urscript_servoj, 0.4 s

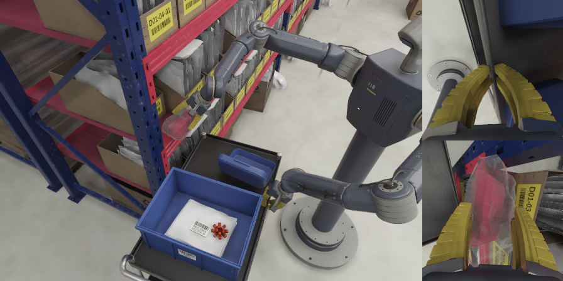R joints 110 39 -124 80 92 -74 -147, 797 -423 1098, 49 -34 -80, 43 -71 56, 80. L joints 92 18 -124 99 -120 47 118, 596 15 856, 21 -25 -95, 60 -73 33, 5. Camera 1116 501 1959, -31 -62 -72, -89 45 -1
servoj([1.9173, 0.6858, -2.1609, 1.3926, 1.6077, -1.2952, -2.5667]) # right
rq_move(69) # right
servoj([1.6109, 0.3196, -2.1714, 1.7248, -2.0961, 0.8251, 2.0522]) # left
rq_move(243) # left

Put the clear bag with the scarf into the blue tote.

servoj([1.9644, 0.5982, -2.1470, 1.4659, 1.6633, -1.3342, -2.4040]) # right
rq_move(92) # right
servoj([1.6108, 0.3219, -2.1722, 1.7258, -2.0935, 0.8146, 2.0349]) # left
rq_move(254) # left
